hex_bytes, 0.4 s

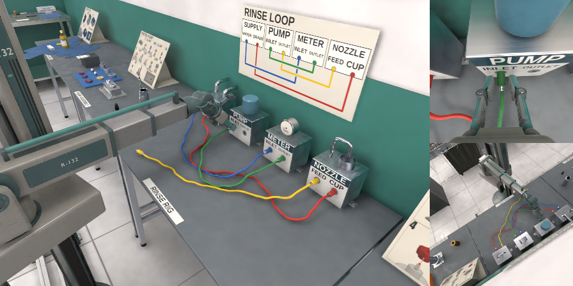R 70 658 1103, 53 75 40, 59 1 -81, 30. Base. Camera 726, 0 56 83, 100 0 0

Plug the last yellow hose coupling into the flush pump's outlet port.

8107FF7168008008009BC800800800
